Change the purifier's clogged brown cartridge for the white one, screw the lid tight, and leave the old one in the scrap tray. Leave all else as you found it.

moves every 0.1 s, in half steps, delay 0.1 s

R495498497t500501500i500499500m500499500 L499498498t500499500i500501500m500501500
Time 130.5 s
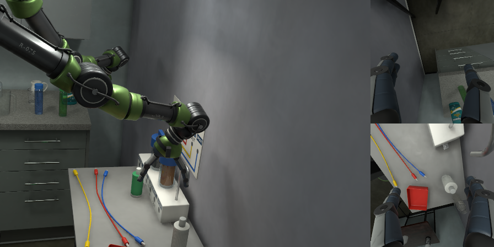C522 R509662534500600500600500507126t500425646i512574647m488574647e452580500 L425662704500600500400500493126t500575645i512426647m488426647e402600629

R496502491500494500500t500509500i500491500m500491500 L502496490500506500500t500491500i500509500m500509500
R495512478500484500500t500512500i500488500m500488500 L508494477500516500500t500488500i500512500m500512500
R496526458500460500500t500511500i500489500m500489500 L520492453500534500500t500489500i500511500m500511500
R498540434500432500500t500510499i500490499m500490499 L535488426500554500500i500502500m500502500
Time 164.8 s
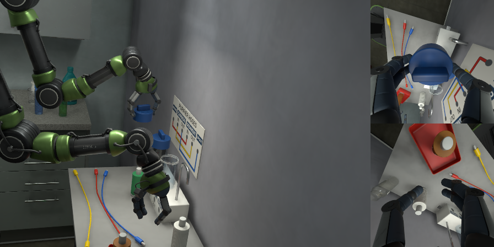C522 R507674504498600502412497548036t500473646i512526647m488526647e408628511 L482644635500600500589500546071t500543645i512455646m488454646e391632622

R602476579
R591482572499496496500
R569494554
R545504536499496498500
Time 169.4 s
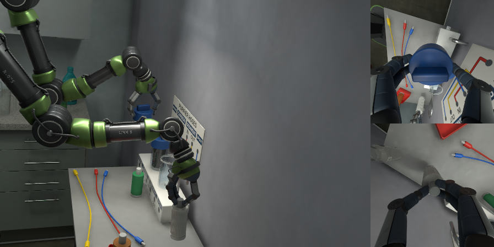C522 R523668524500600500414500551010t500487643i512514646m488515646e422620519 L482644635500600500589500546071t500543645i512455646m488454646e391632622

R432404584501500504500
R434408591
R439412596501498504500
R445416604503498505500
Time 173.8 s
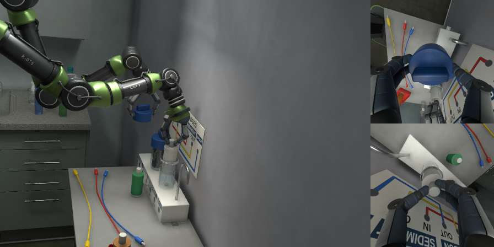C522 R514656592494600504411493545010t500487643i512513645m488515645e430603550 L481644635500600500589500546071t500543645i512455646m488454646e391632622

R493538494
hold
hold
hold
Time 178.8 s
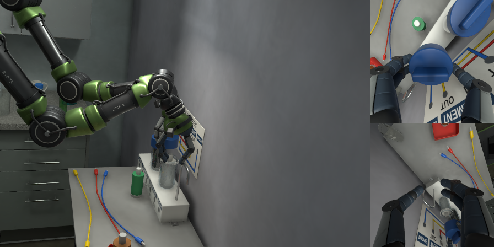C522 R515641533500600500402500521034t500474646i512524646m488525647e420621521 L512655595499600500561500580071t500543645i512455646m488454646e419615604

R496498499 L513556483
L501546494
L498536500
L496528501
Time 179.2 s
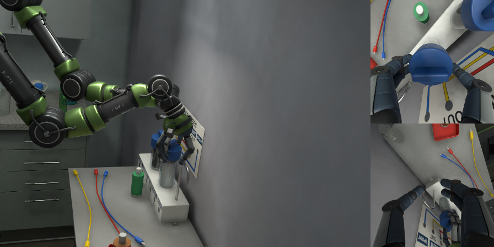C522 R515641533500600500402500521034t500474646i512524646m488525647e420621520 L514663593500600500555500584071t500543645i512455646m488454646e421614603

L498524501
L498516501
L498508501500506500500
L498502500498524500500
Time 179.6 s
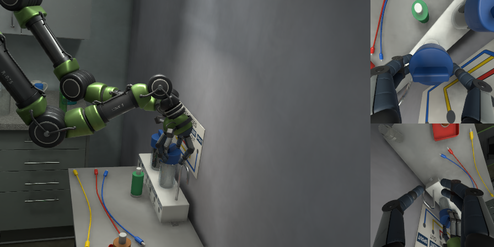C522 R515641533500600500402500521034t500474646i512524646m488525647e420621520 L514666593500600500555500583071t500543645i512455646m488455646e421614603

L498502500500546500500
L498502500500580500500
L496502499500604500500
L496502499500608498500
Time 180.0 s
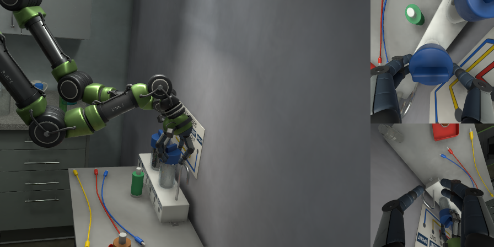C522 R515641533500600500402500521034t500474646i512524646m488525647e420621520 L514666593499600500580501560071t500543645i512455646m488455646e417617605

L496500499500596498500
L496496499500564498500
L498494500500538500500
L498490500
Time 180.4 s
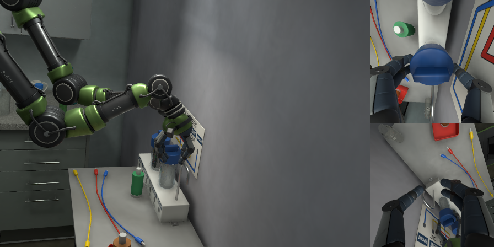C522 R515641533500600500402500521034t500474646i512524646m488525647e420621520 L514666593500600500597500524071t500544645i512456646m488456646e413621608

L498488500
hold
hold
hold
hold
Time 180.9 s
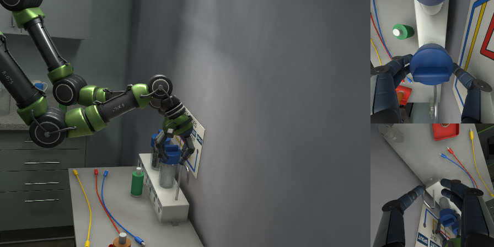C522 R515641533500600500402500521034t500474646i512524646m488525647e420621520 L514666593500600500598500521071t500544645i512456646m488456646e412621609

hold
R496498501
R495498503
hold
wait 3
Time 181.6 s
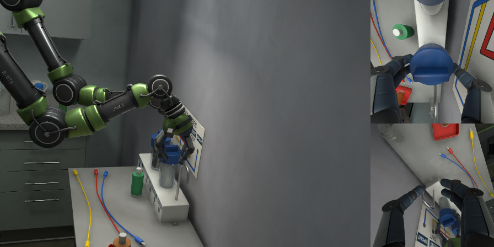C522 R515641533500600500402500521034t500474646i512524646m488525647e420621520 L514666593500600500598500521071t500544645i512456646m488456646e412621609

L496488501t500481498i500514499m500514499
L496486501t500501500i500501500m500501500
Lt500501500i500499500m500499500
L498486501t500502500i500497500m500497500
L498488501t500503500i500496500m500496500
L498490500t500508500i500492500m500492500
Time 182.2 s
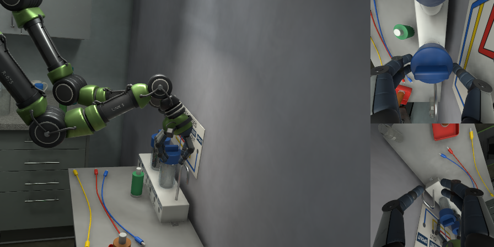C522 R514641533500600500402500521034t500474646i512524646m488525647e420621520 L514664593500600500598500521076t500547646i512453646m488453646e413621609

L499486489t500510499
L502478476t500510499m500496500
R498498500 L498470458t500508499
L489468444
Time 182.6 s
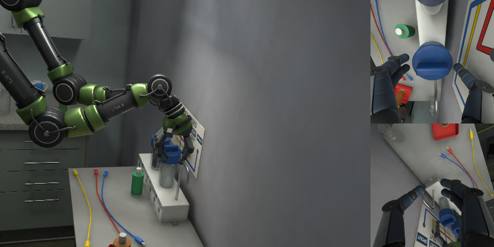C522 R514641533500600500402500521034t500474646i512524646m488525647e420621520 L514662591500600500598500521092t500555645i512446646m488446646e413620607

L467476444
L446486453t500498500
L432494477t500496500
L427496496
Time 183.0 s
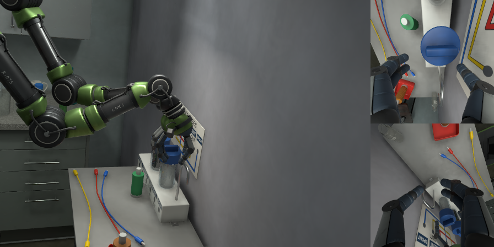C522 R515642533500600500402500521034t500474646i512524646m488525647e420621520 L509658583500600500598500521095t500558645i512446646m488446646e410622605

L421500509
L419502517
L429502536
L448500559
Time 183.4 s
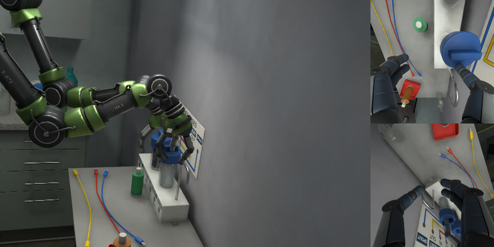C522 R514641533500600500402500521034t500474646i512524646m488525647e420621520 L498658584500600500598500521092t500555645i512446646m488446646e400627607

L483500574t500499501
L518500577
L554500555
L575502523
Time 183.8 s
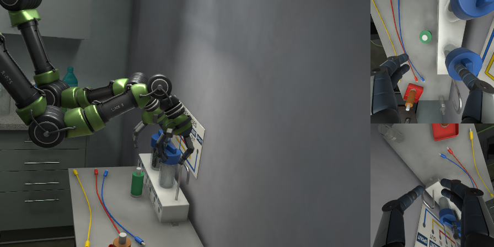C522 R514641533500600500402500521034t500474646i512524646m488525647e420621520 L495659594500600500598500520090t500553646i512446646m488446646e399628611

L575502482
L557500446
L521498425t500503499
L485498420500498498500
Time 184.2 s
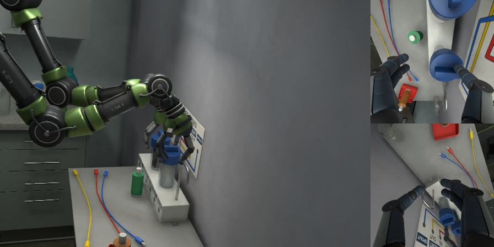C522 R515641533500600500402500521034t500474646i512524646m488525647e420621520 L506659592499600500598501521090t500553646i512446646m488446646e408624608

L448500437500492498500t500503499
L427500461500484500500t500501500
L424500498500472500500
L440500526500460500500t500497501
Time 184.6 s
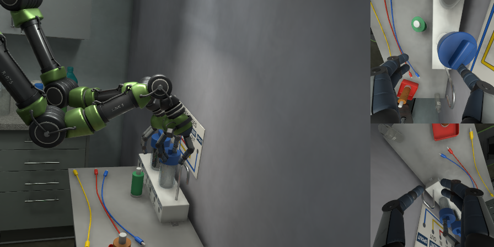C522 R514641533500600500402500521034t500474646i512524646m488525647e420621520 L500659583500600500597500526095t500559645i512446646m488446646e402626606

L473500549500454500500t500496501
L510502558500450500500t500495501
L551500542500448500500
L580500518500448500500
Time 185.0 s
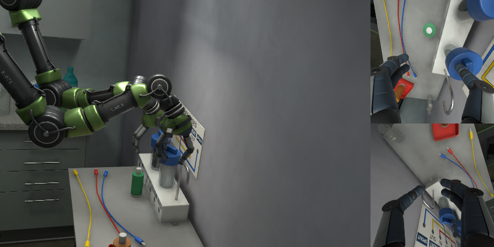C522 R514641533500600500402500521034t500474646i512524646m488525647e420621520 L496660589500600500588500548090t500553646i512446646m488446646e402626607

L586500486502448500500
L580498470502448500500
L568496484500448500500t500503499
L557496510500448498500t500503499
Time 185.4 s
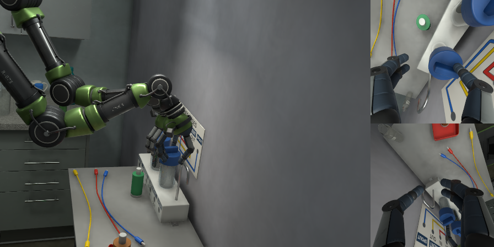C522 R515641533500600500402500521034t500474646i512524646m488525647e420621520 L509660588499600500571501571089t500553646i512446646m488446646e417617602

L529498532500450498500t500503499
L498504541500450498500t500501500
L480516532500450500500
L477528517500448500500
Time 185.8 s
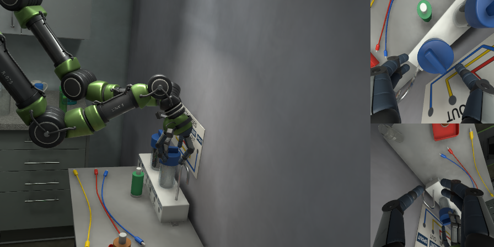C522 R515641533500600500402500521034t500474646i512524646m488525647e420621520 L514660592500600500549500587092t500555645i512446646m488446646e422613602

L493538502500450500500
L507538496500452500500
L512530495502464500500
hold
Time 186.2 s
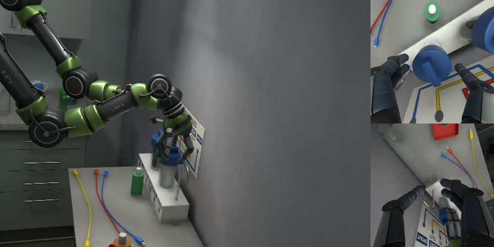C522 R514641533500600500402500521034t500474646i512524646m488525647e420621520 L513666593500600500524500597092t500555645i512446646m488446646e426608601

L502506500
hold
hold
hold
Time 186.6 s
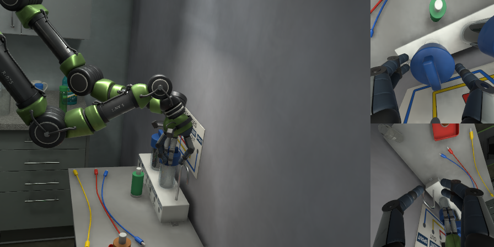C522 R515641533500600500402500521034t500474646i512524646m488525647e420621520 L514668593499600500517500598092t500555645i512446646m488446646e428607600

hold
hold
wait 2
L497498503
hold
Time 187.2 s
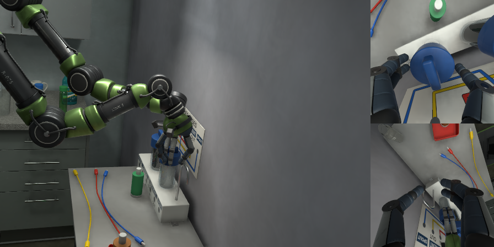C522 R515641533500600500402500521034t500474646i512524646m488525647e420621520 L514668593499600500517500598092t500555645i512446646m488446646e428607600

L497498503
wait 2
L498498501498502500500t500495500i500506500m500505500
L498498501498504500500
L498498501500506498500t500495500m500505500
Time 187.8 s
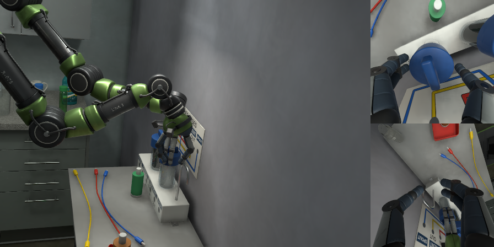C522 R514641533500600500402500521034t500474646i512524646m488525647e420621520 L514668593499600500518500598088t500553645i512448646m488448646e427607601

L496498501500506498500t500495500i500506500m500505500
L496498501500506500500t500495500i500506500m500505500
L496498501500506500500t500495500m500505500
L498498501500506500500t500495500i500500501m500505500
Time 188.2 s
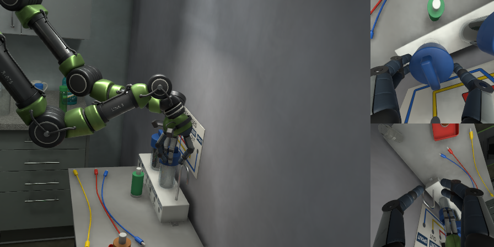C522 R514641533500600500402500521034t500474646i512524646m488525647e420621520 L514668593500600500521500598077t500547645i512454646m488454646e427608601

L498498501500508500500t500495500i500505500
L498498501500522500500t500482498i500515499m500514499
L498498501500538500500t500470494i500526496m500524497
L496498501500564500500t500466492i500528496m500527496
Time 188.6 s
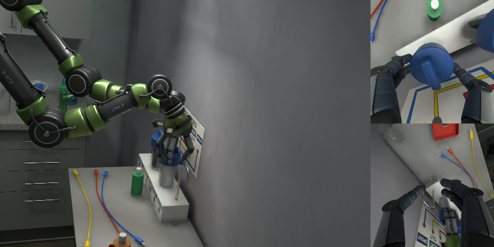C522 R515641533500600500402500521034t500474646i512524646m488525647e420621520 L514668593500600500528500596073t500545645i512455646m488455646e425609601

L496498501500586500500t500465491i500530495m500529495
L496498501500598500500
L496498501500598498500
L496498501500584498500t500466492
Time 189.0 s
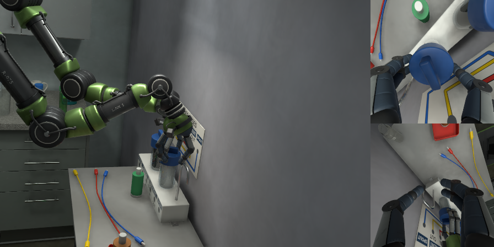C522 R515641533500600500402500521034t500474646i512524646m488525647e420621520 L514668593499600500565501576071t500543645i512455646m488456646e418616604

L493498502500568498500
L492498506502548500500
L489498512502532500500
Li500531495m500524496
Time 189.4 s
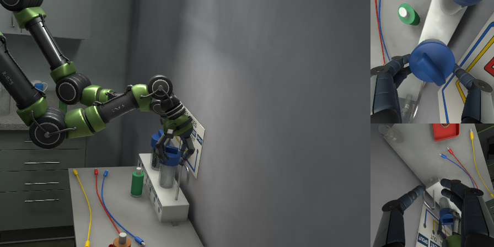C522 R515642532500600501402500521034t500474646i512524646m488525647e420621520 L515668591501600500583500556070t500544645i512455646m488459646e415618605

Li500529495m500525495
hold
L488498516501516502500
hold
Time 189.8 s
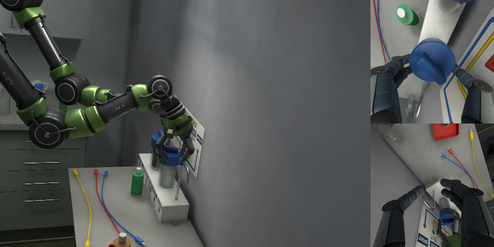C522 R515642532500600500402500521034t500474646i512524646m488525647e420621520 L515668591501600499584499554069t500544645i512455646m488460646e415619606

hold
Lt500473495i500522497m500519497
L487496517t500491500i500508500m500506500
Lt500501500i500499500m500499500
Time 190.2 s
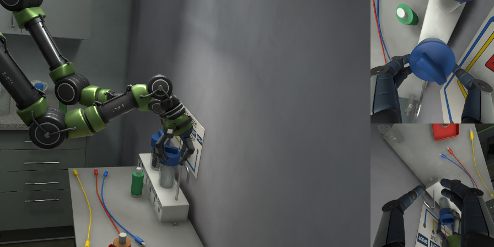C522 R515642532500600500402500521034t500474646i512524646m488525647e420621520 L515667591501600499585499553071t500544645i512454646m488459647e415619606

L488494516t500502500i500498500m500498500
L491492512t500502500i500497500m500498500
L494490507t500503500i500496500m500498500
L497482503t500511500i500489500m500489500
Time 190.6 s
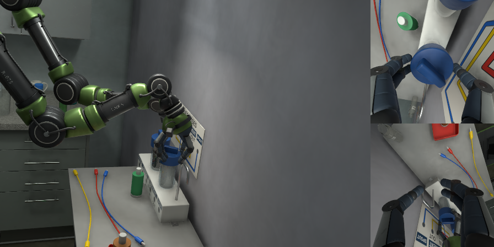C522 R514641534500600500402500521034t500474646i512524646m488525647e420621521 L513666594500600500587500549078t500548645i512451647m488454647e414619607

L500470500t500512500i500492500m500487499
L499448498t500508500i500495500m500490499
L493428496m500497500
L473420491
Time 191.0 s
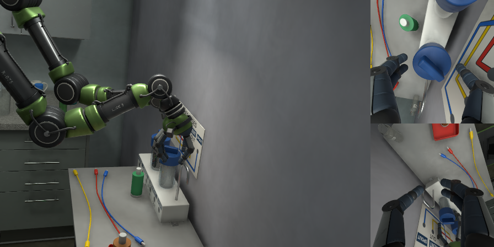C522 R515641533500600500402500521034t500474646i512524646m488525647e420621520 L513660593500600500588500548097t500558645i512444647m488442646e415619606

L450422485
L421436476m500501500
L401450469t500499500
L393464467
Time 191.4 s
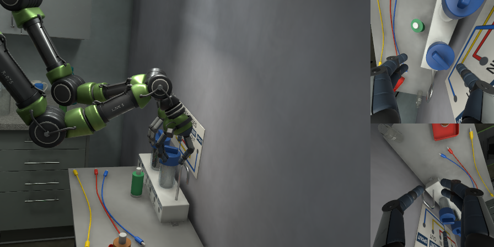C522 R515641533500600500402500521034t500474646i512524646m488525647e420621520 L504650590501600500588499548097t500558645i512444647m488444647e410622605

L395474467
L414484474
L435490480
L462494488
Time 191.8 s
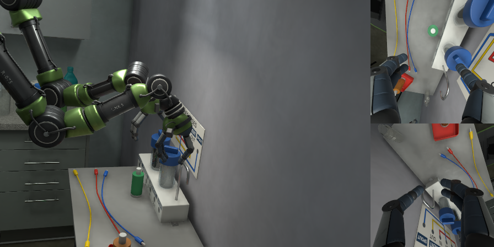C522 R514641533500600500402500521034t500474646i512524646m488525647e420621520 L490646585501600500588499548096t500557645i512444647m488444647e400627605

L479498495
hold
hold
hold
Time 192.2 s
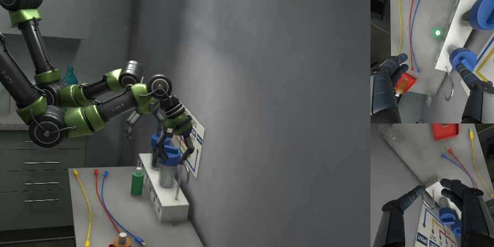C522 R515641533500600500402500521034t500474646i512524646m488525647e420621520 L487646585500600500588500548096t500557645i512444647m488444647e399627605

hold
hold
hold
hold
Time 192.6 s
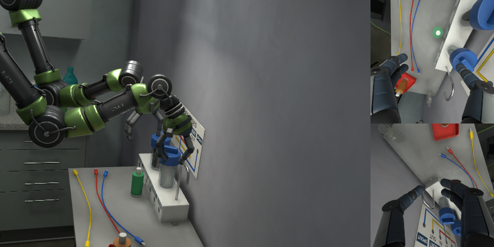C522 R514641533500600500402500521034t500474646i512524646m488525647e420621520 L487646585500600500588500548096t500557645i512444647m488444647e399627605

hold
hold
hold
hold
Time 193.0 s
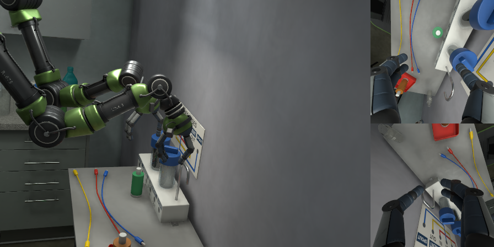C522 R514641533500600500402500521034t500474646i512524646m488525647e420621520 L487646585500600500588500548096t500557645i512444647m488444647e399627605

done
